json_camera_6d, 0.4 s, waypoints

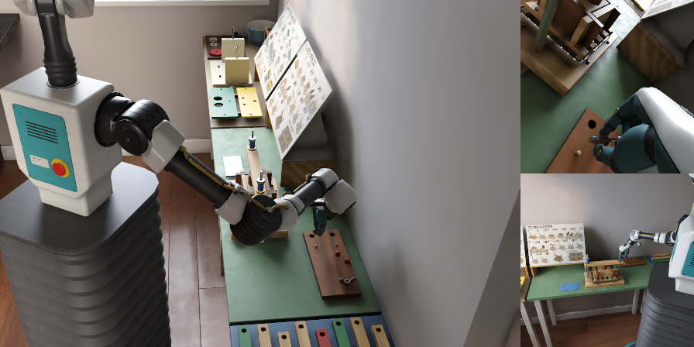R 177 168 1727, -2 82 57, -21 -56 80, 3, tips 15 34 124, 16 59 126, 7 44 63, -10 42 57, -22 41 51. Base. Camera 1195, 3 -82 -57
{"arm": {"position": [0.177, 0.168, 1.727], "rotation": [-0.976, 0.102, -0.190, -0.214, -0.557, 0.803], "gripper": 0.003, "thumb": [0.015, 0.034, 0.124], "index": [0.016, 0.059, 0.126], "middle": [0.007, 0.044, 0.063], "ring": [-0.010, 0.042, 0.057], "little": [-0.022, 0.041, 0.051]}, "base": [0.000, 0.000, 0.000]}

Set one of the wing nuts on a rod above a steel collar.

{"arm": {"position": [0.136, 0.085, 1.741], "rotation": [-0.979, -0.140, 0.147, 0.201, -0.557, 0.806], "gripper": 0.000, "thumb": [0.016, 0.048, 0.120], "index": [0.018, 0.044, 0.120], "middle": [0.007, 0.045, 0.062], "ring": [-0.011, 0.042, 0.057], "little": [-0.021, 0.041, 0.051]}, "base": [0.000, 0.000, 0.000]}
